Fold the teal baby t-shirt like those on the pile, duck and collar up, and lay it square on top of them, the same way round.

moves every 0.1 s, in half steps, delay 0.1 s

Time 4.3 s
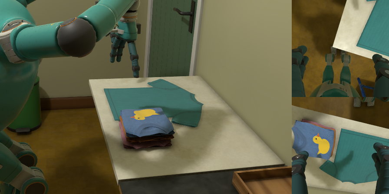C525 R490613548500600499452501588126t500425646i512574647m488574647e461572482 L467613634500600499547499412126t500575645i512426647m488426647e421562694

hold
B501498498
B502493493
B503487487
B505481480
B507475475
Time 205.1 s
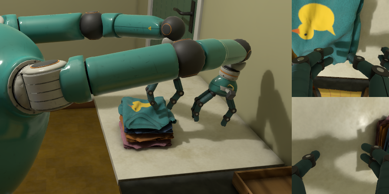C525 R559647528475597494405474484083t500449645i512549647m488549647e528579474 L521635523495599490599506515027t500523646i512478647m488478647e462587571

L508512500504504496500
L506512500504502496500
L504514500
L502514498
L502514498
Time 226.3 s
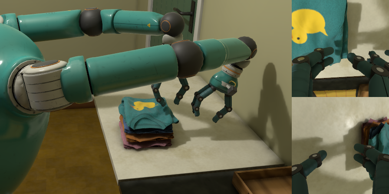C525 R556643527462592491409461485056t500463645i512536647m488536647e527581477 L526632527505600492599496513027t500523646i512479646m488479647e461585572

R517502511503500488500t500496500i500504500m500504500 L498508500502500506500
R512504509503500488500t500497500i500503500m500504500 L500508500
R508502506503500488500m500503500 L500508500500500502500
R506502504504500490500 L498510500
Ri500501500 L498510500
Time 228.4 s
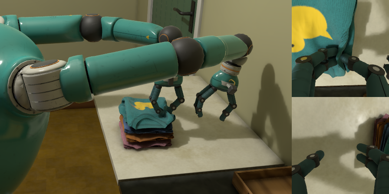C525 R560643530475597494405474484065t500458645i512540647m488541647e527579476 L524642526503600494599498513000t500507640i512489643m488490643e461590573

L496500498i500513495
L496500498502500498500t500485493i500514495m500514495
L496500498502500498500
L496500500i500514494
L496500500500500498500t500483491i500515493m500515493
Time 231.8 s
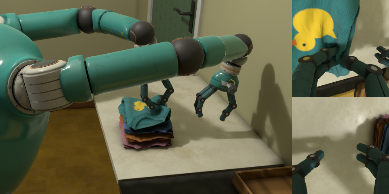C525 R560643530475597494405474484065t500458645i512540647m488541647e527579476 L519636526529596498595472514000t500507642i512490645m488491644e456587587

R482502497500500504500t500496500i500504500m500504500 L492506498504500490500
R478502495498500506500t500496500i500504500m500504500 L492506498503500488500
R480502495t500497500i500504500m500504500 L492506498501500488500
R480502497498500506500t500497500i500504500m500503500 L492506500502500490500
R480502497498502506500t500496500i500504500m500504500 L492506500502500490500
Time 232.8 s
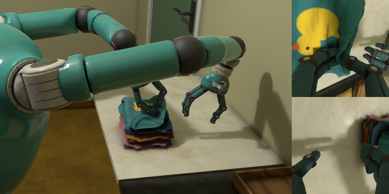C525 R550644528467594492407466486082t500450645i512549647m488549647e528577472 L515638525547588502588453513000t500507642i512490645m488491644e454587591

R482502497498500506500 L500500500
R482500497
R482502495
R484500495
R484500497
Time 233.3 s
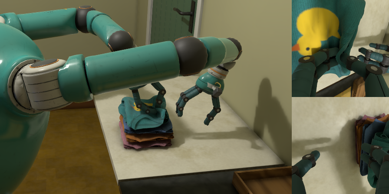C525 R545645527464593491408463486083t500449645i512550647m488549647e528576469 L515638525549587502586451513000t500507642i512490645m488492644e453588592

R484502499
R484502497
R484500497
R484500497
R484500497
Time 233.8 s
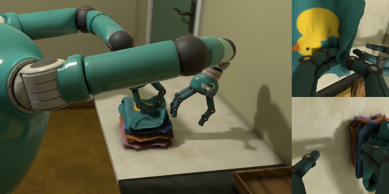C525 R540645526464593491408463486083t500449645i512550647m488549647e528575466 L515638525549587502586451513000t500507642i512490645m488492644e453588592

R486500497
R492500498
hold
hold
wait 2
R498500498 L500502500
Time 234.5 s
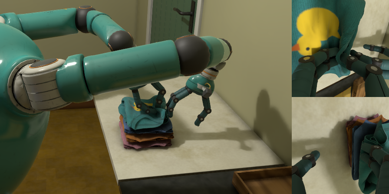C525 R538645526464593491408463486083t500449645i512550647m488549647e528574464 L515638525549587502586451513000t500507642i512490645m488492644e453588592

R494500498 L498506500
R494500500 L498508500
R494498500 L498506500
R494498498 L498506500
R496500498502498500500 L498506500502500500500
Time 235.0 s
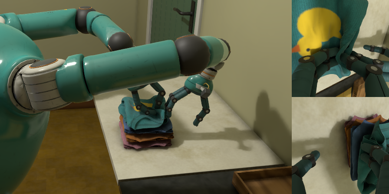C525 R536645525464593491408463486083t500449645i512550647m488549647e528574464 L515640525549587502586451513000t500507642i512490645m488492644e453588592

R498502500
R498502500 L500502500
R498502500
hold
R500504500
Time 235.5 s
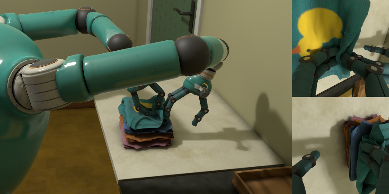C525 R535645525464593492408463485083t500449645i512550647m488549647e528574463 L515640525549587502586451512000t500507642i512490645m488492644e453589592

R500506500
R500508500
R500508500 L500500500500500498500
R500508500
R500510500
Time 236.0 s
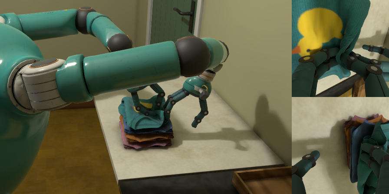C525 R535647525464593492408463485083t500449645i512550647m488550647e528574463 L515640525550587502586451512000t500507642i512490645m488492644e453589592

R500508500
hold
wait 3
R500504498
R498504498498500500500m500501500
R498504500
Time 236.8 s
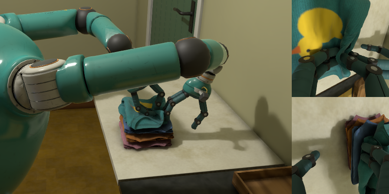C525 R535648525463593492409463485084t500449645i512550647m488550647e529575463 L515640525550587502586450513000t500507642i512490645m488492644e453589592

R500504500
hold
hold
R498504500
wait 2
Ri500499500 Lt500484492i500514494m500514494
L500502500t500489495i500510496m500509496
Lt500494498i500506498m500505498
Rm500499500 Lt500497499i500504499m500503499
L500500500498502502500t500499500i500502499m500502500
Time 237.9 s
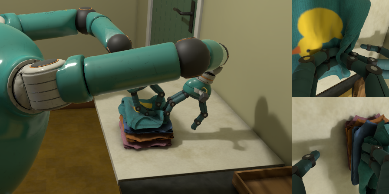C525 R535648525463592491409462485084t500449645i512550646m488550647e529575464 L515641525550587502586450513000t500508642i512490645m488491645e453589592

Ri500499500 Lt500500501i500501500m500501501
Lt500501501m500501500
hold
Li500500501m500501500
L498498500m500499500
L498496500t500501500
L498494500t500501501
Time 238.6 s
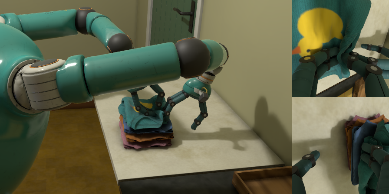C525 R535648525463592491409462485084t500449645i512550646m488550646e529575464 L515640525549587501586451512002t500509644i512490646m488491646e453589592

L500494500
L500494500
L498492500
L498490500
L498490500
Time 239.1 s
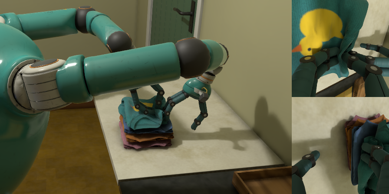C525 R535648525463592491409462485084t500449645i512550646m488550646e529575464 L514639525549587501586451512004t500511645i512490646m488490646e453588593

L498490500
L498490500
Ri500499501
L500498500
hold
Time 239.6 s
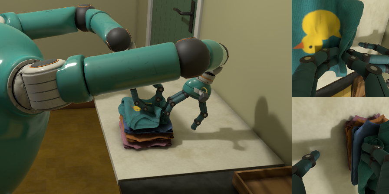C525 R535648525463592491409462485084t500449645i512550646m488550646e529575464 L514636525549587501586451512004t500511645i512490646m488490646e453587593

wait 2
Ri500498500 L500500500500498500500t500497499i500502499m500503500
R500502500500502498500 Lt500494498i500504498m500505499
L500498502t500493497i500505498m500506498
R500500500 L498494502t500493497i500505498
R502496500 L494490504
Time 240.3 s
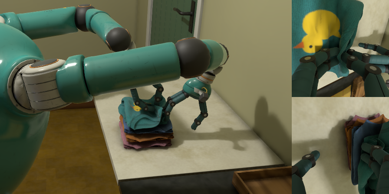C525 R535648525463592491409462486084t500449645i512550647m488550646e529575464 L514636526549587502586451513001t500509644i512491646m488492646e453587593

R502494500502500498500 L492490506
R504490500 L490488508
R504488498500500498500i500501500 L490486508
R504486498 L490488506
R504486498 L492490506
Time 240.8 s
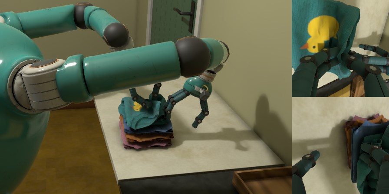C525 R536646525464593492408463486083t500449646i512549647m488550647e528574463 L512633527549587502586451513000t500509644i512491646m488492646e451585595

R504490500 L494492504
R502494500 L496494502
R498498500
R496500500
R492500498
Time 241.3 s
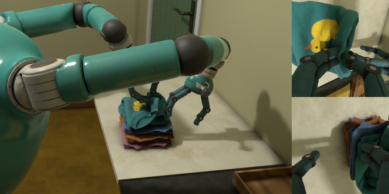C525 R537644525464593491408463486084t500449646i512550647m488550647e528573463 L510631528549587502586451513000t500509644i512491646m488492646e450584596

R490500496
R488500497
R486502497
R486502497
R488502497
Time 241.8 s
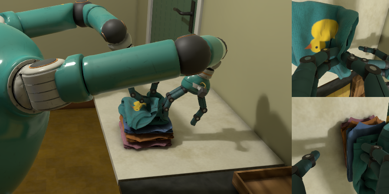C525 R534644524464593491408463486084t500449646i512550647m488550647e528573461 L510631528549587502586451513000t500509644i512491646m488492646e450584596

R490500498
R492502498
R494504498
R496506498
R498506500
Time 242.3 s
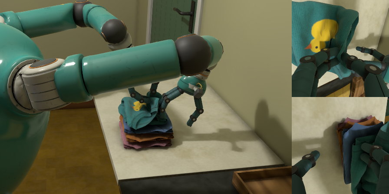C525 R531645523464593492408464486084t500449646i512550647m488550647e528572459 L510631528549587502586451513000t500509644i512491646m488492646e450584596

R498508500
R498510500
R498510498
R500506500
R500502500
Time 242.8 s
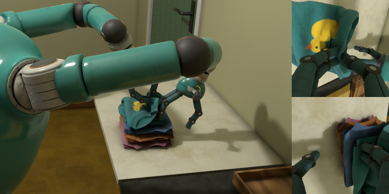C525 R530647523464593491408463486084t500449646i512550647m488550647e528573459 L510631528549587502586451513000t500509644i512491646m488492646e451584596

hold
Rm500501500
hold
R504500502
R508500504 L500500502500500498500
R510500504500498500500
R510498504
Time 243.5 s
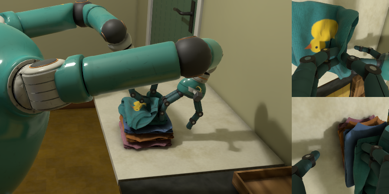C525 R531647524464593491408463486084t500449646i512550647m488550647e528574460 L510631528550587502586451513000t500509644i512491646m488492646e450584596

R512498503
R514498503500500502500
R516494503
R516492503e497492512
R518490501e496492508 L500500500500502506500
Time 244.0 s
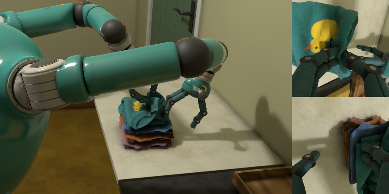C525 R535646524463593491409462485084t500449646i512550647m488550647e529575462 L510631529550587502586450513000t500509644i512491646m488492646e450584596

R522486501 L502500500498502510500
R528486501t500504500i500497500m500497500 L508500498497500512500
R530490501t500503500 L510502498497500512500
R534490500t500504500i500496500m500495500 L510502498497502512500
R538490500500500502500t500501500i500499500m500498500 L510502498497502512500
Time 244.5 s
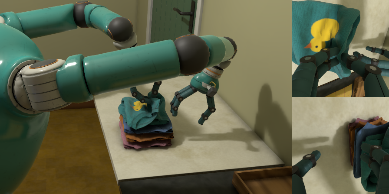C525 R542643525463593491409462485080t500451646i512548647m488549647e528574465 L511631528542591500590458513000t500509644i512491646m488492646e451584595

R540490498t500505500i500496500m500496500 L512504497497500512500
R540490498i500493500m500493500 L514504497497500512500
R540488496498500500500t500509500i500489500m500489500 L514504497497500512500
R538490496t500510500i500488500m500492500 L514504497497502512500
R534492496500500502500t500501500i500499500m500499500 L514504497497502512500
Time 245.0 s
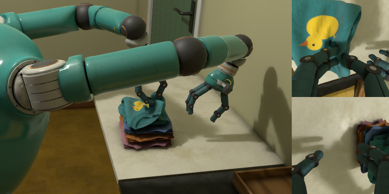C525 R552640524462592491409461485066t500458646i512541647m488541647e528577472 L514632527531595497594470514000t500509644i512491646m488492646e454585591

R530494497t500504500i500497500m500496500 L512504497497500512500
R520496499t500503500i500496500 L510504498499500512500
R512498499t500505500m500495500 L510504500497500512500
R506498500498500500500t500505500i500495500m500495500 L510506500497500512500
Rt500502500i500498500m500498500 L510508500497500512500
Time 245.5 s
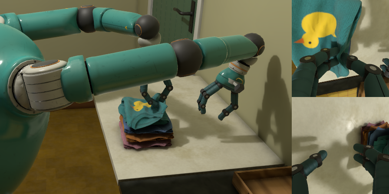C525 R559638524461592491410460485052t500465646i512533647m488534647e527581479 L517634527519598494597482514000t500508644i512491646m488492646e456586586

Rt500506499i500495499m500496499 L508508498497502512500
Rt500502500i500498500m500499500 L508508500497502512500
Rt500505499i500496499m500496499 L508508498499500512500
Rt500499500i500501500m500499500 L510508500499500512500
L510510498497502512500
